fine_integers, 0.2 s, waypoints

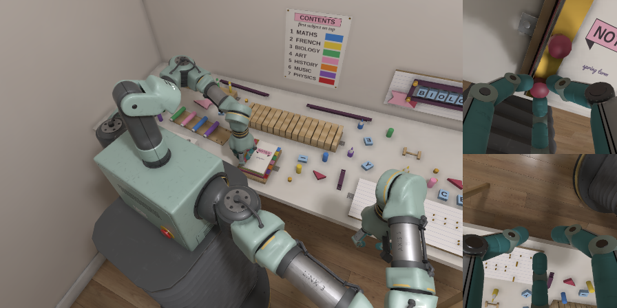R 236 -488 214, -1 0 -100, 11 99 0, 30, tips 0 -23 146, 20 12 147, -20 11 146. L 367 25 70, 0 0 -100, 87 -49 0, 18, tips 0 17 146, 15 -8 147, -15 -8 146. Base. Camera -193 -453 996, 46 44 -77, 59 -80 -10
23553,-48764,21359,-1765,-31301,-16,2965,0,-2281,14615,1998,1151,14676,-1961,1124,14628,36691,2532,7028,-27117,-15828,-52,1757,0,1671,14626,1474,-844,14682,-1450,-820,14644,0,0,0

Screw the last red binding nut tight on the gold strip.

23573,-48773,21350,-1699,-31312,12,2896,0,-2290,14614,1982,1153,14680,-1977,1121,14624,36680,2560,7055,-30845,-5868,-45,257,0,1372,14503,769,-301,14271,-556,-515,14248,12,45,-12
